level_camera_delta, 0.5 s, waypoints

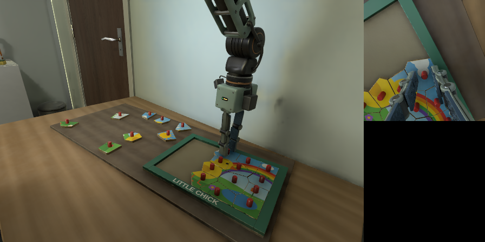R 147 291 486, 0 100 1, 76 0 65, 28. Base. Camera 1061, 2 41 91, 100 -4 0

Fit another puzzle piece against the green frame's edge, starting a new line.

R453479516500497500500 B500500500
